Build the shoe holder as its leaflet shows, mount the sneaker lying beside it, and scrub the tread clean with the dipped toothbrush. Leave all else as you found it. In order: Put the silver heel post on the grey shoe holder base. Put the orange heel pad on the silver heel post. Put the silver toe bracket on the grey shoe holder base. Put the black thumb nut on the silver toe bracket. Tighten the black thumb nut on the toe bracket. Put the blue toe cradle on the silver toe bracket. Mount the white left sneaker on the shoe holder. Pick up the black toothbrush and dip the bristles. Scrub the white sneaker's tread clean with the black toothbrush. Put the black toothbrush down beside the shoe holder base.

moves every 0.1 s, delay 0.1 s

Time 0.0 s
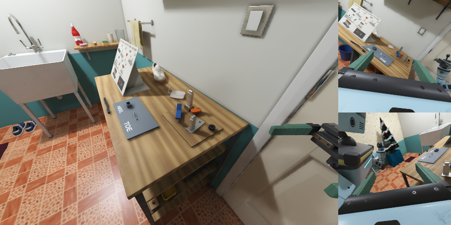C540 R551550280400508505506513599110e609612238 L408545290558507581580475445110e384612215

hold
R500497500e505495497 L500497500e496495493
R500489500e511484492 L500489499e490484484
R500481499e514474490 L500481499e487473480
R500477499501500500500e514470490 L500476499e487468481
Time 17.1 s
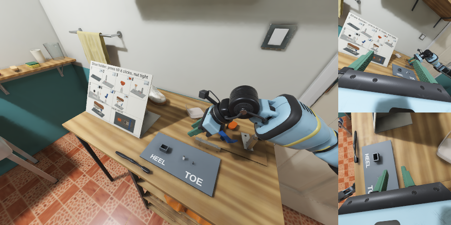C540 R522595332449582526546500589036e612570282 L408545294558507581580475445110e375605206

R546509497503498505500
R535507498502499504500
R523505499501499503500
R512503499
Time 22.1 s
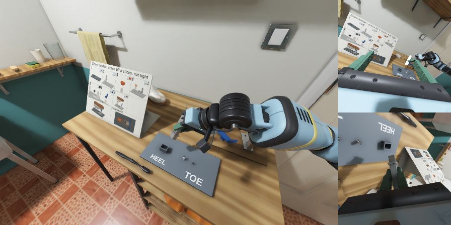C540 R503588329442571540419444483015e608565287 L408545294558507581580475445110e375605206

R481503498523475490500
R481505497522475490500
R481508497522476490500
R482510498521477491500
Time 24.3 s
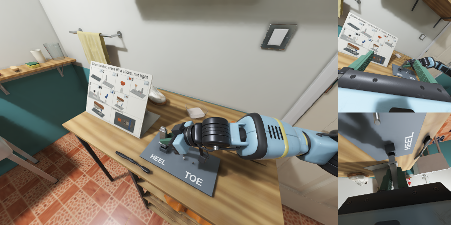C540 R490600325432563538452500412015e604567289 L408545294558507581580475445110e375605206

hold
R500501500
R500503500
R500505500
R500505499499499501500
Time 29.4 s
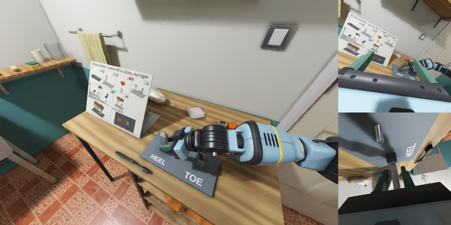C540 R491606325431562537453500412034e604571288 L408545294558507581580475445110e375605206

R511481495
R517472492499501500500
R522471492497503502500
R525477497491508507500
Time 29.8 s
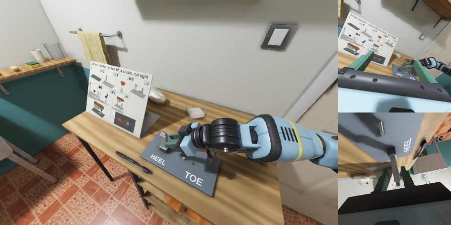C540 R497597322431562537451498413034e609566286 L408545294558507581580475445110e375605206

R527486504485514511540
R528493510480519515540
R530498513477521518535
R531500515477523519500
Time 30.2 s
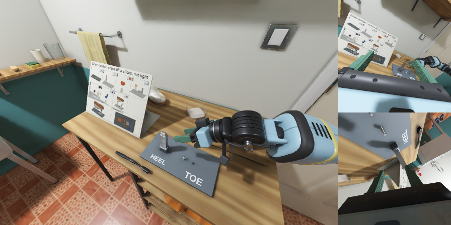C540 R508592325429559538436469430064e619563278 L408545294558507581580475445110e376606206

R532500516477524518500
R532500515477525518500
R532499515477526518500
R532500515477526517500e512496483
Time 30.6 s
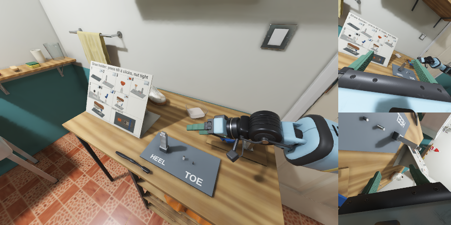C540 R522592331429554545431432473078e627565268 L408545294558507581580475445110e375606206

R533500516477526516500e511493485
R533501515477526516500
R533501515477527516500
R533502515477527514500
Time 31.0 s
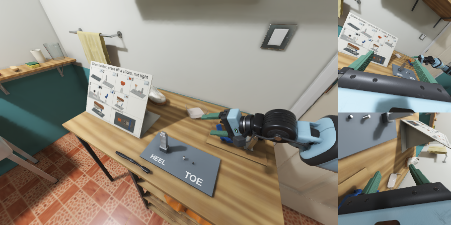C540 R537592338436555553450417525078e632563261 L408545294558507581580475445110e375605206

R534502515477527514500
R534502514477528513500
R533502513477528513500
R534501514476528512500
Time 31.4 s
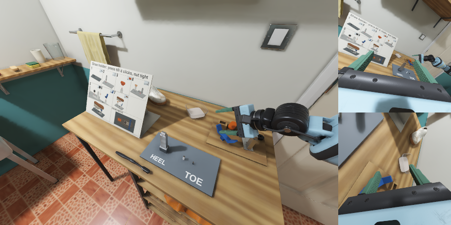C540 R551593344447563558486427567078e634561257 L408545294558507581580475445110e375606206

R534502513475527512500
R533502512475527511500
R533503512475527510500
R531502511475525510500e495495511
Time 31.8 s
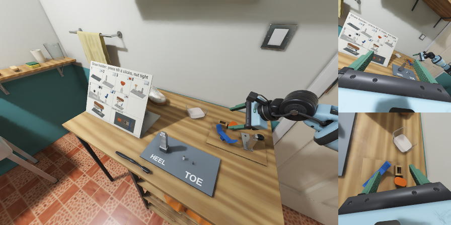C540 R566594350459575551529458586078e634560258 L408545294558507581580475445110e375606206

R529503509476523509500
R525501508480520508500
R518501506484515506500
R513501505489510503500
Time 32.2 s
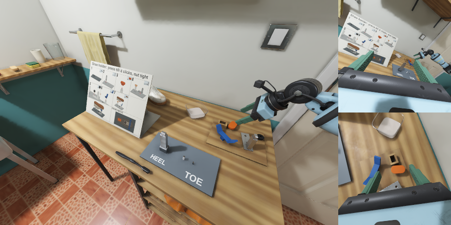C540 R578595353463585537560491579078e631558263 L408545294558507581580475445110e375605206

R508501503494506502500
R504500501497503501500
R501500500499501500500
hold
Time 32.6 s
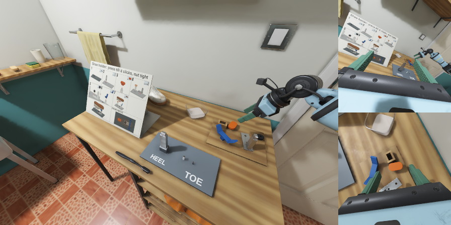C540 R581595354463587532567500575078e630558266 L408545294558507581580475445110e375605206

hold
hold
R499506501
R498514502500501500500
R497523503501502500500
